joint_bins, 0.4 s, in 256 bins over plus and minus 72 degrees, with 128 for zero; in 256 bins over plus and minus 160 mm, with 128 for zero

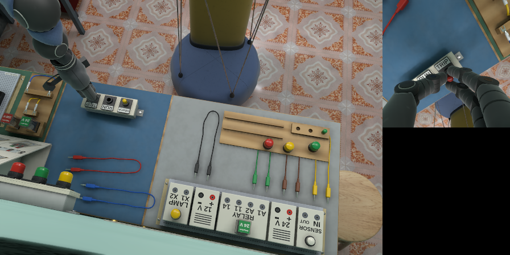R joints 128 60 -130 123 -76 12 -76, 610 -403 95, 0 0 -100, -71 -70 0, 0, tips 0 -9 177, 15 12 178, -15 9 178. Torso joints 573. Base. Camera 1008 -26 949, -34 -5 -94, -9 100 -2

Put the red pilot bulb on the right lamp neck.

126 128 128 128 129 126 128 0 128 128 128 128 128 128 128 128 128 128 128 128 128
